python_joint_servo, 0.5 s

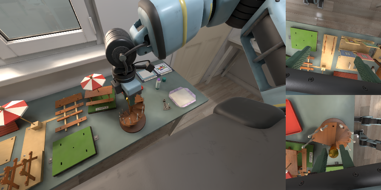R joints 145 26 -114 114 -70 71 159, 423 -87 194, 0 0 -100, -98 -18 0, 31. L joints 40 113 5 130 119 -89 38, 324 389 290, 0 0 -100, 0 100 0, 110. Torso joints 403. Base. Head -26 51. Camera 183 -33 522, 56 -27 -78, -43 -90 0
right.servo_j([2.538, 0.447, -1.982, 1.995, -1.220, 1.241, 2.783])
right.gripper.move(0.031)
left.servo_j([0.692, 1.975, 0.081, 2.267, 2.071, -1.545, 0.663])
left.gripper.move(0.110)
torso.move(0.403)
base.move(0.000, 0.000, 0.000)
head.move(-0.447, 0.896)

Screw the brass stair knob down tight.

right.servo_j([2.524, 0.455, -1.958, 1.995, -1.227, 1.262, 2.633])
right.gripper.move(0.030)
left.servo_j([0.691, 1.976, 0.082, 2.267, 2.071, -1.544, 0.663])
